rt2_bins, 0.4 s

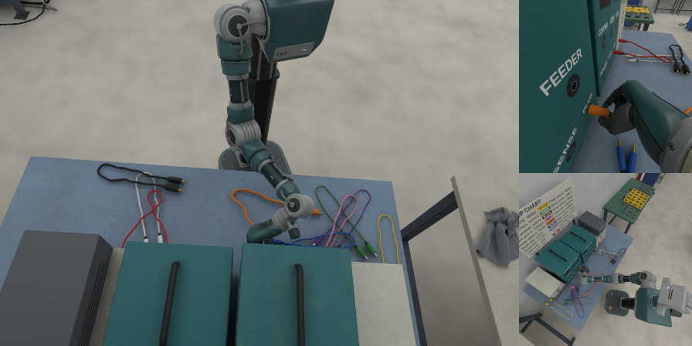R 629 -250 62, 53 -22 -82, -38 -92 0, 5, tips 13 34 123, 15 63 125, 7 45 62, -10 43 56, -22 42 51. Base. Camera 869 -408 1108, -44 22 -87, 31 95 8

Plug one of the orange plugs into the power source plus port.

0 123 129 128 128 128 128 255 127 122 132 126 134 132 128 128 128 128 128 128 128 128 128 128 128 128
